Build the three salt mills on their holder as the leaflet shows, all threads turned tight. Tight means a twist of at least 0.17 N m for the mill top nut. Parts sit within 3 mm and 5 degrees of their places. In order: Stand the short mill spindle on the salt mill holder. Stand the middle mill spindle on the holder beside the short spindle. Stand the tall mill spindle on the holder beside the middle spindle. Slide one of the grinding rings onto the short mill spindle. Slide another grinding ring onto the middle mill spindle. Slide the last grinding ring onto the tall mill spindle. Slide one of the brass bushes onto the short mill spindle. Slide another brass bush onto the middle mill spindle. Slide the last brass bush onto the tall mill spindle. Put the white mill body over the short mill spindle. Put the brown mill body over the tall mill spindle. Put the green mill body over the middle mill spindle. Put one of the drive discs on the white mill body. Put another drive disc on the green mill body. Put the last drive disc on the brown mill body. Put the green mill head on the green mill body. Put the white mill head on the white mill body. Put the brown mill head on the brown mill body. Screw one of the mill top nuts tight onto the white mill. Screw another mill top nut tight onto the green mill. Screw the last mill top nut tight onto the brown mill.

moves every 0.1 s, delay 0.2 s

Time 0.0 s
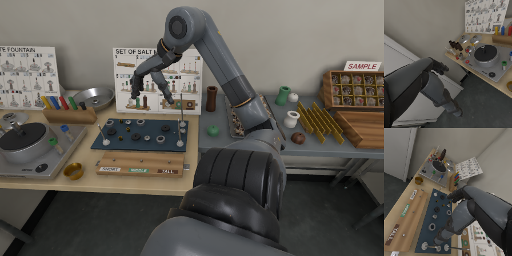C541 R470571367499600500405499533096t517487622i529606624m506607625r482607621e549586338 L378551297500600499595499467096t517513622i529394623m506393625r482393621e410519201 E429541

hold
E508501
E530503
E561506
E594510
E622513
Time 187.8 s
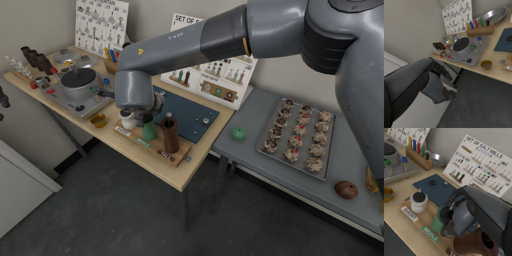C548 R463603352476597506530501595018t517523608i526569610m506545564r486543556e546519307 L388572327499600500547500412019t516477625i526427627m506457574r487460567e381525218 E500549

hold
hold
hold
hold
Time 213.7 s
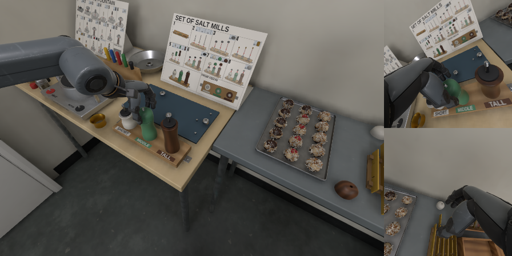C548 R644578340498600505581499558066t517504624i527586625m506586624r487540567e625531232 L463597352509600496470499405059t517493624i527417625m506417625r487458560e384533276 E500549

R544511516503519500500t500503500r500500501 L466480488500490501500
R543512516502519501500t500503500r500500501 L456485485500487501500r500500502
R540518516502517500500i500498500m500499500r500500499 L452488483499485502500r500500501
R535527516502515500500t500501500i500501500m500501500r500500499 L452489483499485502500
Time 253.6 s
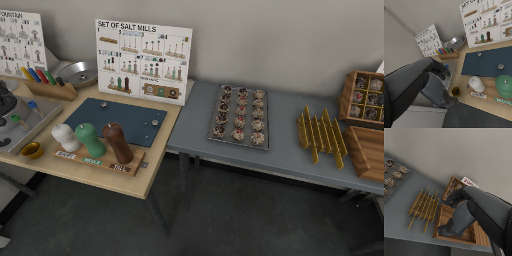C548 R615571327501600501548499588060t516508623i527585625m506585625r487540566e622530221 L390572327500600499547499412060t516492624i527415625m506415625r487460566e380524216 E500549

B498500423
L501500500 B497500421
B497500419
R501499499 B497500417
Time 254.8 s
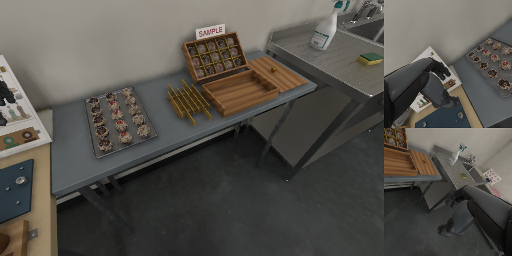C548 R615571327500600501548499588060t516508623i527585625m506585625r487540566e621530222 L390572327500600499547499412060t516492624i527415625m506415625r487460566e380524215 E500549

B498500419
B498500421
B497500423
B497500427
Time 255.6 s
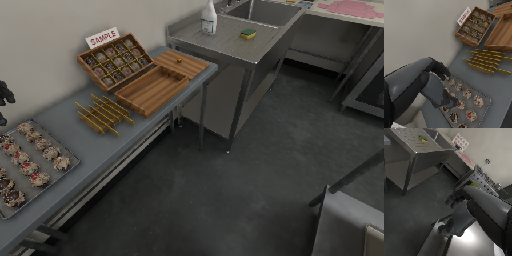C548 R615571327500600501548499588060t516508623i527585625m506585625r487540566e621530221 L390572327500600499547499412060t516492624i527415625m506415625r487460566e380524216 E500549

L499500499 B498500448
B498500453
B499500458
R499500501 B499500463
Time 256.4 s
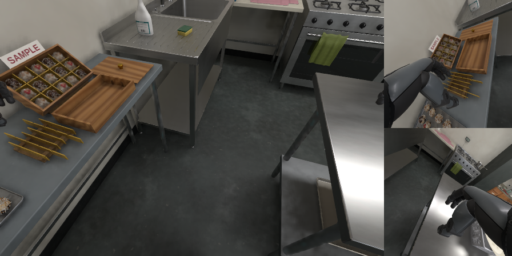C548 R614571328500600501548499588060t516508623i527585625m506585625r487540566e622530219 L390572327500600499547499412060t516492624i527415625m506415625r487460566e380524218 E500549

R499499500 L499500499 B500500491
R499500501 B499500497
B494500499
B486500498
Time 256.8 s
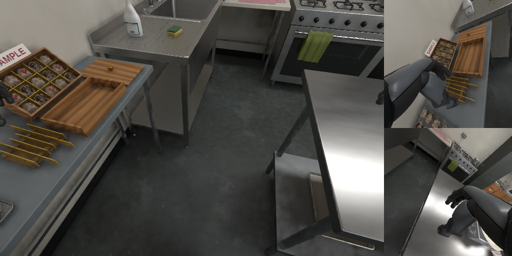C548 R614571328500600501548499588060t516508623i527585625m506585625r487540566e622530219 L390572327500600499548499412060t516492624i527415625m506415625r487460566e380524219 E500549

B477500495
B468500492
B460500489
B454501488
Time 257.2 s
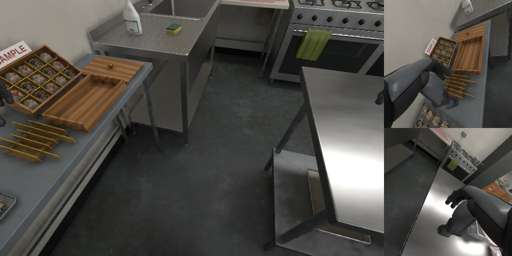C549 R614571328501600500548499588060t516508623i527585625m506585625r487540566e622530220 L390572327500600499547499412060t516492624i527415625m506415625r487460566e381524219 E500549

B447501486
R500499499 B442501486
B437501487
B434501485
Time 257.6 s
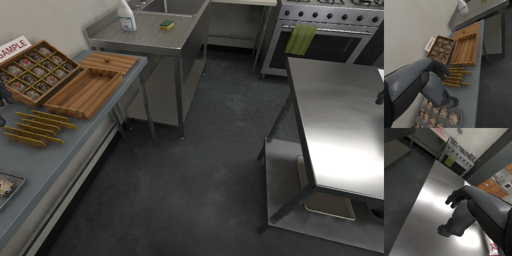C549 R614571328500600501548499588060t516508623i527585625m506585625r487540566e622530222 L390572327500600499547499412060t516492624i527415625m506415625r487460566e380524220 E500549

B431501485
B430501484
B430501484
B432501484
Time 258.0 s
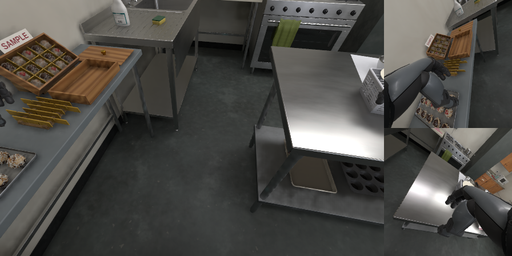C548 R614571328500600501548499588060t516508623i527585625m506585625r487540566e622530223 L390572327500600499547499412060t516492624i527415625m506415625r487460566e380524222 E500549

L500500500 B434501485
B437501486
B442501487
B448501489
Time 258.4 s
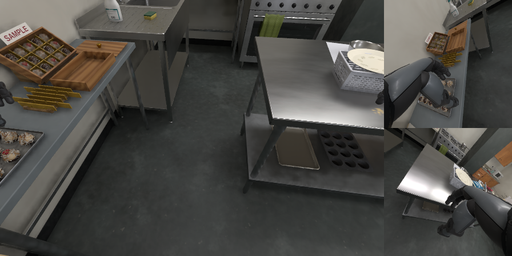C548 R614571328500600501548499588060t516508623i527585625m506585625r487540566e622530223 L390572327500600499547499412060t516492624i527415625m506415625r487460566e380524221 E500549

B454501490
B461501492
B470500494
B478500497
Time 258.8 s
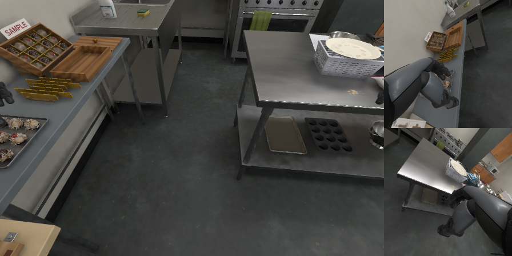C548 R614571328500600501548499588060t516508623i527585625m506585625r487540566e622530222 L390572327500600500547500412060t516492624i527415625m506415625r487460566e380524221 E500549

B486500498
hold
B500500503
B501500510
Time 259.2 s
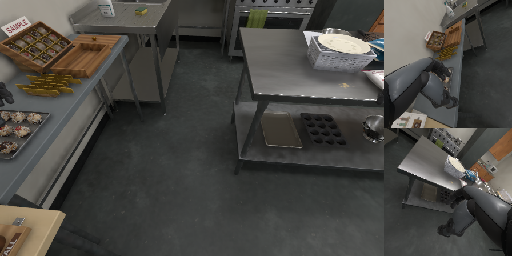C548 R614571328501600501548499588060t516508623i527585625m506585625r487540566e622530219 L390572327500600500547500412060t516492624i527415625m506415625r487460566e381524219 E500549

B500500519
B500500526
L498499497 B500500533
R499500500 B500500539
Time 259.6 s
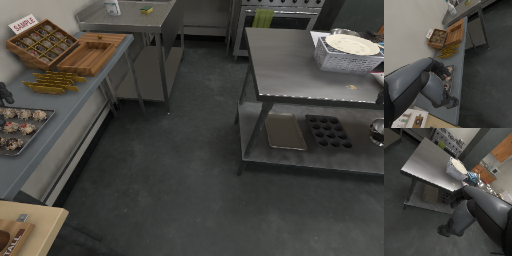C548 R614571328500600501548499588060t516508623i527585625m506585625r487540566e621530217 L390572327500600499547499412060t516492624i527415625m506415625r487460566e380524219 E500549

B500500545
R499500501 B500500550
B500500555
R499499500 L499500499 B500500560
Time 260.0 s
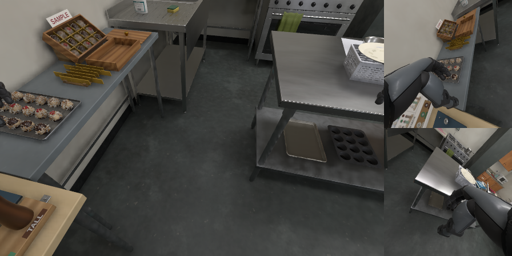C548 R614571328500600501548499588060t516508623i527585625m506585625r487540566e622530216 L389572327500600499547499412060t516492624i527415625m506415625r487460566e381524220 E500549

B500500565
L499500499500499500500 B500500570
B500500574
B500500577
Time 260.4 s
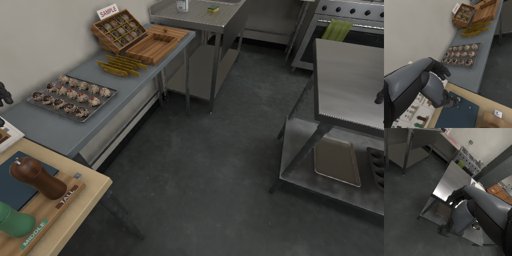C548 R614571328500600501548499588060t516508623i527585625m506585625r487540566e622530216 L389572326500600499548499412060t516492624i527415625m506415625r487460566e381524221 E500549

R499500500 B500500580
B500500582
B500500584
B500500585
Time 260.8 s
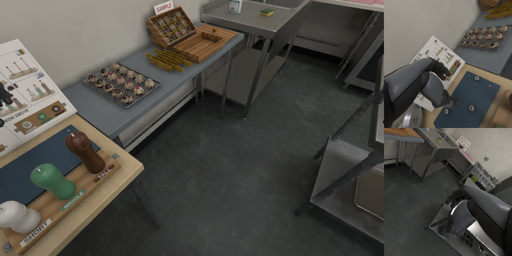C548 R614571328500600501548499588060t516508623i527585625m506585625r487540566e622530215 L389572326500600499548499412060t516492624i527415625m506415625r487460566e381524222 E500549

B500500586
B500500585
B500500584
B500500582
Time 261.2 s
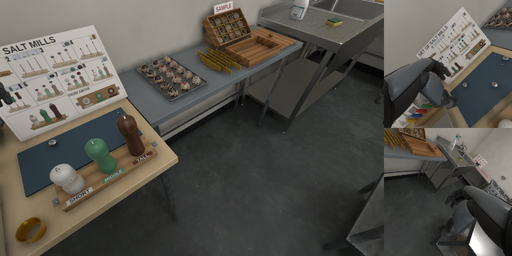C548 R614571328500600501548499588060t516508623i527585625m506585625r487540566e622530215 L389572326500600499548499412060t516492624i527415625m506415625r487460566e381524222 E500549

B500500581
B500500578
B500500575
B500500570
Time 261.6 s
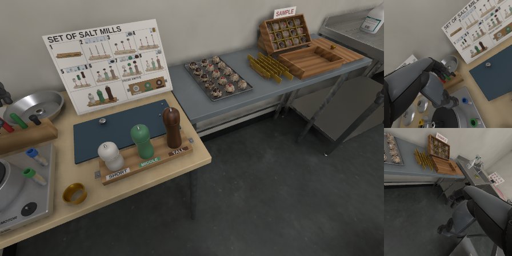C548 R614571328501600501548499588060t516508623i527585625m506585625r487540566e622530215 L389572326500600499548499412060t516492624i527415625m506415625r487460566e381524221 E500549

B500500566
R501500499 L501500500 B500500562
B500500557
B500500551
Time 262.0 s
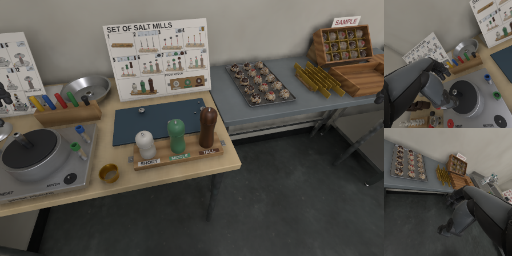C548 R614571328501600501548499588060t516508623i527585625m506585625r487540566e622530216 L389572326500600499548499412060t516492624i527415625m506415625r487460566e381524221 E500549

B500500544
B500500538
R501500500 L501500501 B500500532
B500500526
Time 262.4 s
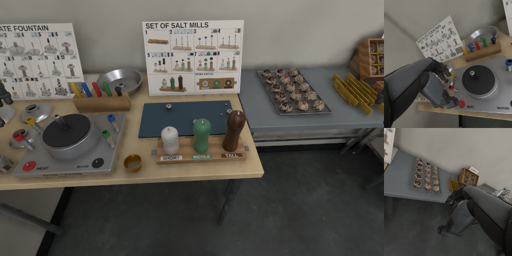C548 R614571328501600501548499588060t516508623i527585625m506585625r487540566e622530217 L389572326500600499548499412060t516492624i527415625m506415625r487460566e381524220 E500549

R501500499 B500500519
B500500512
R501500499 L501499500500501500500
hold
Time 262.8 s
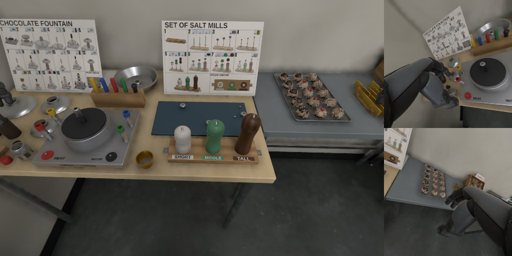C548 R614571328501600501548499588060t516508623i527585625m506585625r487540566e622530218 L390572327500600499548499412060t516492624i527415625m506415625r487460566e381524219 E500549

hold
hold
hold
R489504507500498500500t500503500i500498500m500498500
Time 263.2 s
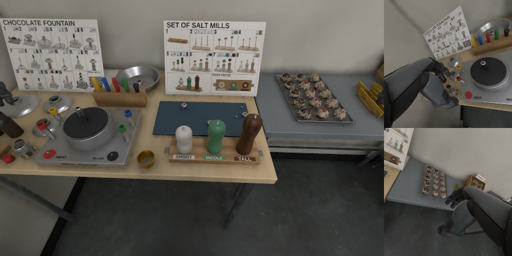C548 R614571328500600501548499588060t516508623i527585625m506585625r487540566e622530219 L390572327500600499547499412060t516492624i527415625m506415625r487460566e380524218 E500549

R476508514500496500500t500508500i499492500m500492500
R465513521500494500500t500512500i499488500m500488500
R458515526500493500500t500512500i499489500m500489500
R455516527500492500500t501504500i500499500m500499500
R454516527500492500500t500499500i500498500m500498500
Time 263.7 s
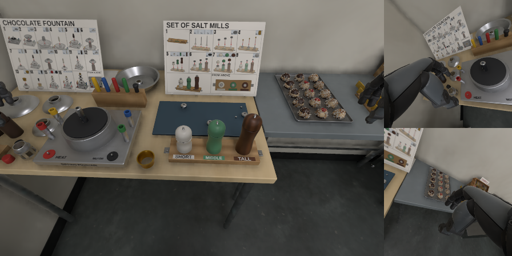C548 R605574333500600501543499590047t516515624i526578625m506578625r487540566e623528226 L390572327500600499547499412060t516492624i527415625m506415625r487460566e380524218 E500549

R454517527500492500500t500502500i500498500m500498500
R455517527501492500500t500504499i500495499m500496499
R455516527501492500500t500501500i500498500m500498500
R455516526501492500500t500502500i500498500m500498500e488496546
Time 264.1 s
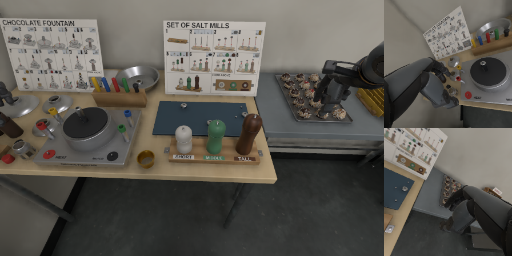C548 R585582345501600500532500595037t517519624i526573625m506573625r487540566e624525245 L390572327500600499547499412060t516492624i527415625m506415625r487460566e381524218 E500549

R455516526500492500500t501507499i500497499m500496499r500500498e484496546
R455515526500493500500t500501500i500501500m500501500r500500501e481499546
R455516526501493501500m500502500r500500501e479503544
R455516527501492501500m500502501e476505542
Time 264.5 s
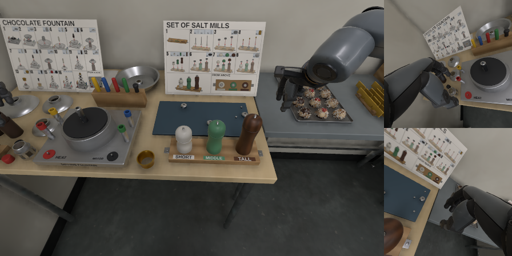C548 R566589356501600500520500598030t517523623i526569624m506570624r487540566e618523266 L390572327500600499547499412060t516492624i527415625m506415625r487460566e381524218 E500549

R456517527501492500500e474508540
R456516526501492500500e471508538
R455516526501492500500
R455516527501492500500
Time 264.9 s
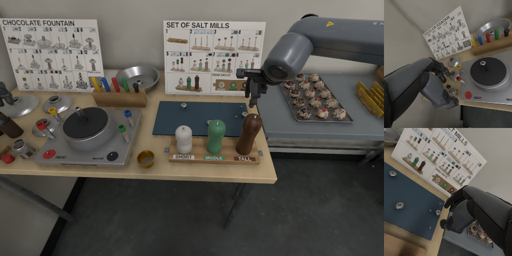C548 R546596368501600500509500600032t517523623i526571625m506571625r487540567e608526285 L390572327500600499547499412060t516492624i527415625m506415625r487460566e381524218 E500549

R456516527501492500500
R456516527501492500500
R456516527500492501500
R456516527501492501500
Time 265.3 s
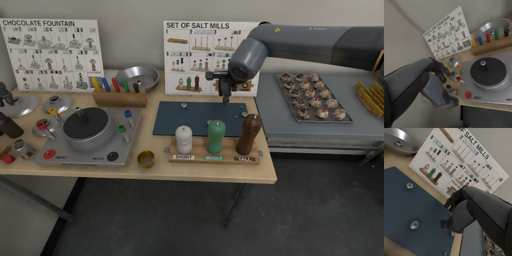C548 R526603380501600500497500600032t517523623i526571625m506571625r487540567e593531300 L390572327500600499547499412060t516492624i527415625m506415625r487460566e381524218 E500549

R457517526501493500500
R458518524501493500500
R467520515
R479521505501498500500
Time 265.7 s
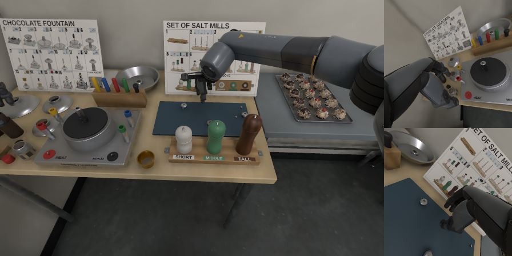C548 R506611391501600500485500599032t517523623i526571625m506571625r487540567e575540310 L390572327500600499547499412060t516492624i527415625m506415625r487460566e381524218 E500549

R491513501
hold
hold
hold
